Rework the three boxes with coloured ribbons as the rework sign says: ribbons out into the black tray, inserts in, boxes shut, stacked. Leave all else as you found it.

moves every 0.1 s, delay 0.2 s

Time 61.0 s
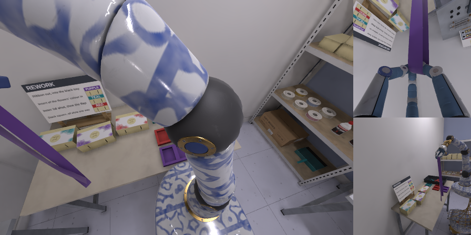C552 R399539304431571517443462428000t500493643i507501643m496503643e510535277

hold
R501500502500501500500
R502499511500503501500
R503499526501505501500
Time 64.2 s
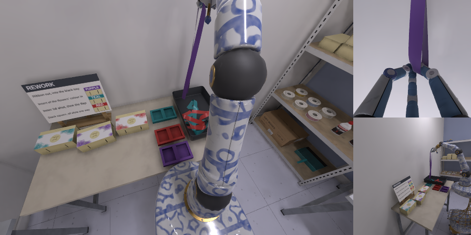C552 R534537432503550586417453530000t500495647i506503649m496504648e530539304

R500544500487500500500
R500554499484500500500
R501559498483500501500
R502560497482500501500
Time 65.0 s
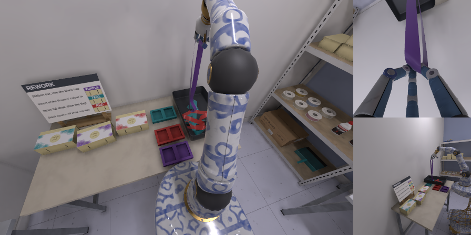C552 R535574430502578563417466545000t500495647i506503649m496504648e530542311

R506557482487502501500
R507556480488502501500
R507556480489501501500
R507556480489501501500
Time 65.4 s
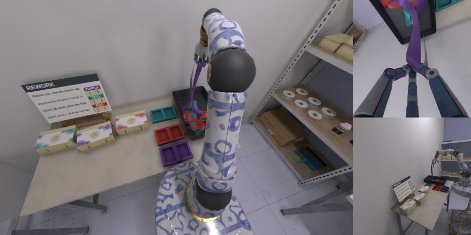C552 R537600423502589546419475553000t500495647i506503649m496504648e531544313

R507557480488502500500
R507557480488502500500
R506557480489502501500
R507556480489502501500
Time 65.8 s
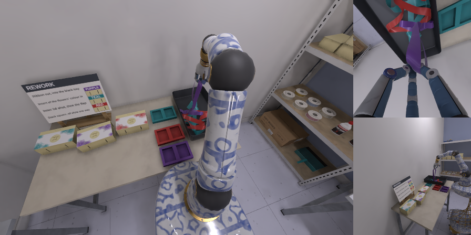C552 R540625414502595531420483558000t500495647i506503649m496504648e532545316

R507556480488501501500
R506556480489501501500
R506556481490502501500
R506553483491502500500
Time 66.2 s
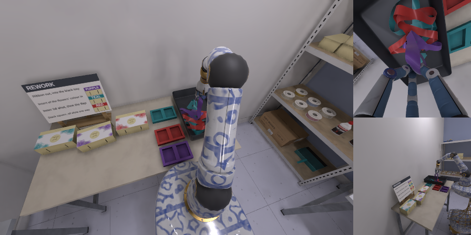C552 R543650405501599514422492562000t500495647i506503649m496504648e534551324

R504548488494501500500
R502541493497500500500
R501533496499500500500
R501525497
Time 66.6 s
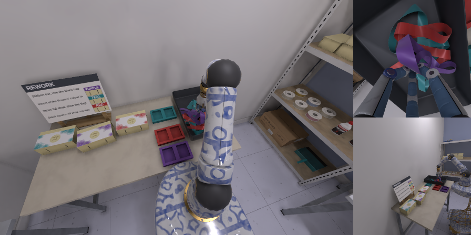C552 R545673398500600501423499564000t500495647i506503649m496504648e535560333

R500514498
hold
R500500500
hold
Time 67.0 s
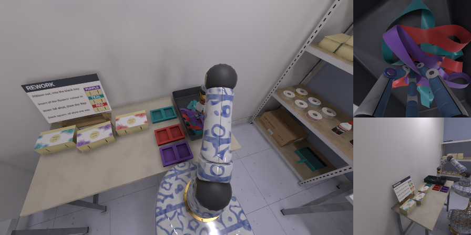C552 R545684396500600500423500564000t500495647i506503649m496504648e536565338

Rt500524484i468482473
R500499500t500512490i480489483m519488483
R500496500t500487500i506504497m495502495
R500490500t500478500i521513498m478512498
R500482500t500476501m479512500
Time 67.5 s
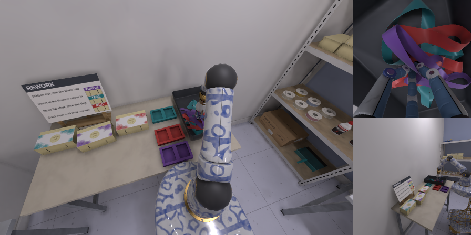C552 R545684396500600500423500564000t500493647i506502648m495503648e536565338

R500468500t500482500i518511501m480511502
R500457500
R500460500
R500470500i502501500
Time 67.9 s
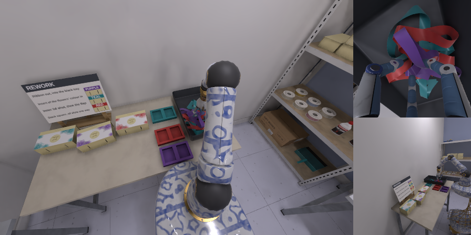C552 R545673396500600501423500564044t500469647i526515647m474515646e536561334

R500484500
hold
hold
hold
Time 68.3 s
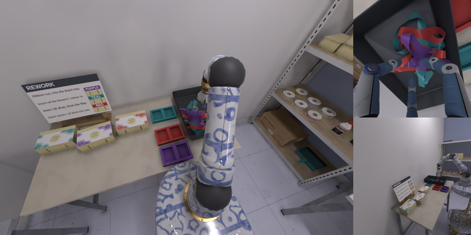C552 R545662396500600501423500564050t500467647i528516647m471516647e535555329

hold
B500502500
B501506500
B502513500
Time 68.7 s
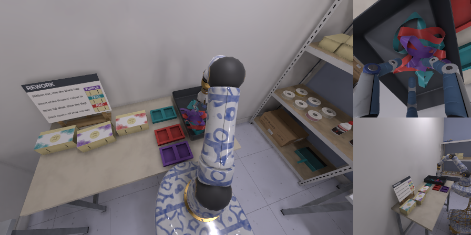C552 R545663396500600500423500564050t500467647i528516647m471516647e535555329

B503521500
B503528500
B504534500
B505540500
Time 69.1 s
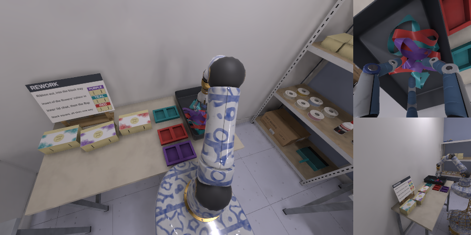C552 R545663396500600500423500564050t500467647i528516647m471516647e537555329

B506545500
B506550500
B506554500
B507558500
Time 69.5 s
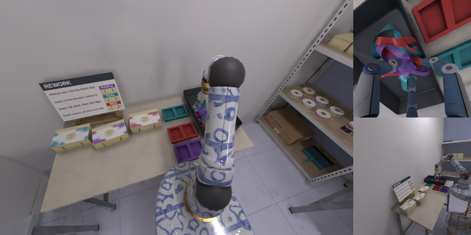C552 R545663396500600500423500564050t500467647i528516647m471516647e538555329

B508560500
B508561500
B507562501
B507562501
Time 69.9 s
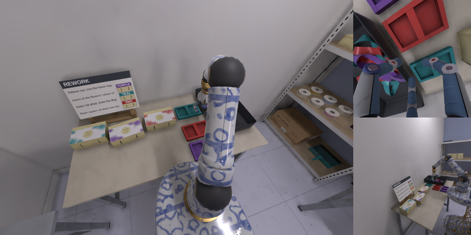C552 R545663396500600500423500564050t500467647i528516647m471516647e539555329

B508561500
B508559500
B507556500
B506553500
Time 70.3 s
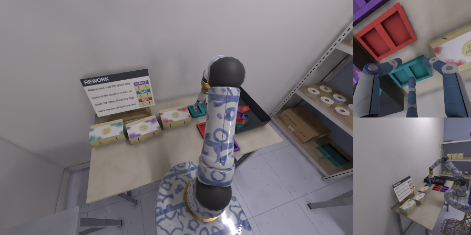C552 R545663396500600500423500564050t500467647i528516647m471516647e538555329

B506549500
B505544500
B505538500
B504532500
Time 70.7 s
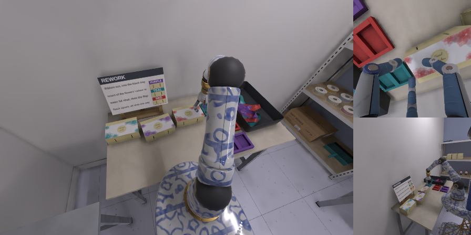C552 R545663396500600500423500564050t500467647i528516647m471516647e538555329

B503526500
B502519500
B502512500
hold
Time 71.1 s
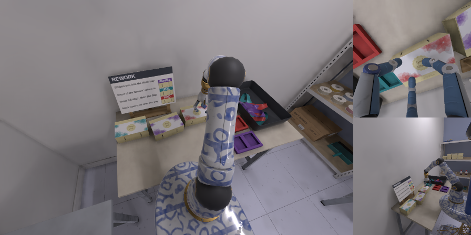C552 R545663396500600500423500564050t500467647i528516647m471516647e537555329

hold
hold
hold
hold
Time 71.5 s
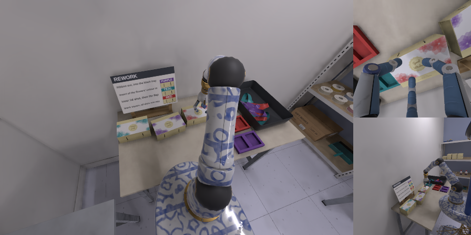C552 R545663396500600500423500564050t500467647i528516647m471516647e535555329

R497499507499506500500
R493499515497513499500
R489499524496520499500
R487499529496525498500
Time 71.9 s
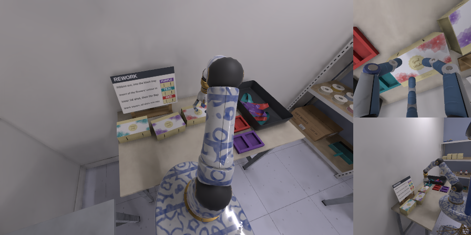C551 R544662398500600499427501569050t500467647i528516647m471516647e535556330

R488499529496526498500
R488499527496523497500
R490499521497518498500
R494499514499513498500
